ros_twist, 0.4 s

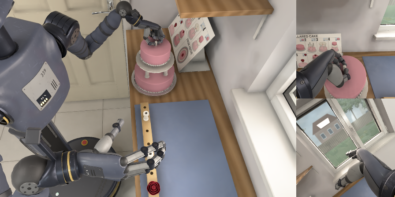R 493 -117 539, 37 91 -21, 92 -32 21, 96, tips 15 -12 123, 21 106 124, 4 106 125, -13 107 122, -28 104 102. L 367 482 258, 42 -40 -82, -75 -66 -7, 1, tips 18 -34 106, 19 -55 109, 7 -45 62, -10 -43 56, -22 -42 51. Base. Camera 571 -314 980, -17 55 -82, 95 31 2

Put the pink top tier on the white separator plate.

right_twist: {linear: {x: 0.000, y: 0.000, z: 0.000}, angular: {x: 0.00, y: 0.00, z: 0.00}}
right_gripper: {position: 0.096}
right_thumb: {thumb_x: 0.000, thumb_y: 0.000, thumb_z: 0.000}
right_index: {index_x: 0.000, index_y: 0.000, index_z: 0.000}
right_middle: {middle_x: 0.000, middle_y: 0.000, middle_z: 0.000}
right_ring: {ring_x: 0.000, ring_y: 0.000, ring_z: 0.000}
right_little: {little_x: 0.000, little_y: 0.000, little_z: 0.000}
left_twist: {linear: {x: 0.000, y: -0.001, z: -0.038}, angular: {x: 0.00, y: 0.00, z: 0.00}}
left_gripper: {position: 0.000}
left_thumb: {thumb_x: 0.000, thumb_y: 0.000, thumb_z: 0.000}
left_index: {index_x: 0.000, index_y: 0.000, index_z: 0.000}
left_middle: {middle_x: 0.000, middle_y: 0.000, middle_z: 0.000}
left_ring: {ring_x: 0.000, ring_y: 0.000, ring_z: 0.000}
left_little: {little_x: 0.000, little_y: 0.000, little_z: 0.000}
cmd_vel: {linear: {x: 0.000, y: 0.000}, angular: {z: 0.000}}
